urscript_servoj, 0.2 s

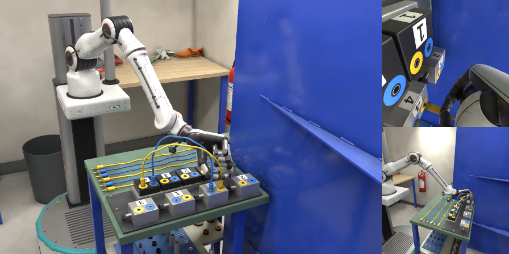R joints -17 56 82 -18 -34 -45, 887 283 102, 88 -14 -46, 16 99 1, 0, tips 24 56 155, 27 74 157, 9 64 88, -14 61 79, -31 60 72. Torso joints 590. Base. Camera 1834 -302 787, -82 40 -41, 43 90 2
servoj([-0.3030, 0.9800, 1.4371, -0.3224, -0.5974, -0.7810])
rq_move(255)
set_thumb([0.024, 0.056, 0.155])
set_index([0.027, 0.074, 0.157])
set_middle([0.009, 0.064, 0.088])
set_ring([-0.014, 0.061, 0.079])
set_little([-0.031, 0.060, 0.072])
set_torso([0.590])
set_base([0.000, 0.000, 0.0000])

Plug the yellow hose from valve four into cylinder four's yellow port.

servoj([-0.3061, 1.0019, 1.4314, -0.3060, -0.6076, -0.7911])
rq_move(254)
set_thumb([0.028, 0.081, 0.140])
set_index([0.032, 0.050, 0.141])
set_middle([0.009, 0.064, 0.089])
set_base([0.000, 0.000, 0.0004])
